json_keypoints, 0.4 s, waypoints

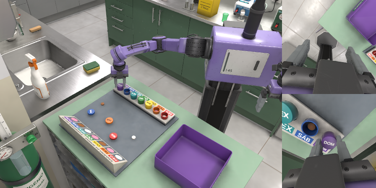R 159 -635 952, 0 -1 -100, 27 -96 1, 37. L 486 47 1206, 0 0 -100, 0 -100 0, 94. Base. Camera 1192 -340 1845, -73 -12 -67, -17 98 1
{"right": {"points": [159.6, -633.7, 1072.2, 151.7, -607.3, 951.9, 167.2, -662.4, 952.4]}, "left": {"points": [486.0, 47.2, 1325.9, 486.2, -10.1, 1206.0, 486.2, 103.9, 1205.8]}, "base": [0.0, 0.0, 0.000]}

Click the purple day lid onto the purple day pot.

{"right": {"points": [159.6, -635.1, 1071.0, 148.8, -599.2, 951.1, 168.4, -670.8, 950.9]}, "left": {"points": [486.9, 44.4, 1325.7, 487.0, -12.6, 1205.7, 487.0, 101.4, 1205.7]}, "base": [0.5, 0.0, -0.001]}
